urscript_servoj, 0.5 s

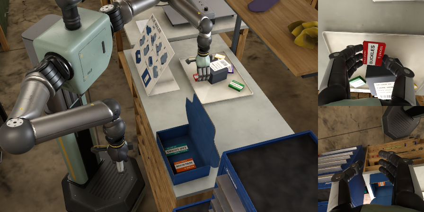R joints 121 61 -122 132 -77 8 32, 398 -293 181, 0 1 -100, -58 82 1, 37, tips 0 -28 145, 23 26 146, 0 26 147, -23 27 147. L joints 103 72 -121 97 -69 3 61, 470 471 74, 3 -4 -100, -60 80 -5, 44, tips 0 36 144, 23 -26 146, 0 -26 147, -23 -27 147. Torso joints 809. Base. Camera 831 -856 1225, -30 63 -72, 91 42 -1
servoj([2.1199, 1.0688, -2.1349, 2.2956, -1.3423, 0.1458, 0.5569]) # right
rq_move(181) # right
set_thumb([0.000, -0.028, 0.145]) # right
set_index([0.023, 0.026, 0.146]) # right
set_middle([0.000, 0.026, 0.147]) # right
set_ring([-0.023, 0.027, 0.147]) # right
servoj([1.7911, 1.2603, -2.1073, 1.7006, -1.1968, 0.0463, 1.0725]) # left
rq_move(166) # left
set_thumb([0.000, 0.036, 0.144]) # left
set_index([0.023, -0.026, 0.146]) # left
set_middle([0.000, -0.026, 0.147]) # left
set_ring([-0.023, -0.027, 0.147]) # left
set_torso([0.809])
set_base([0.000, 0.000, 0.0000])

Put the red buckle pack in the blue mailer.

servoj([2.1207, 1.0713, -2.1352, 2.2981, -1.3428, 0.1449, 0.5570]) # right
set_index([0.023, 0.027, 0.146]) # right
set_middle([0.000, 0.027, 0.147]) # right
servoj([1.8497, 1.2729, -2.0673, 1.7352, -1.2899, 0.0627, 1.0936]) # left
rq_move(195) # left
set_thumb([0.000, 0.010, 0.137]) # left
set_index([0.023, -0.013, 0.143]) # left
set_middle([0.000, -0.012, 0.143]) # left
set_ring([-0.023, -0.013, 0.143]) # left
set_base([0.000, 0.000, -0.0003])
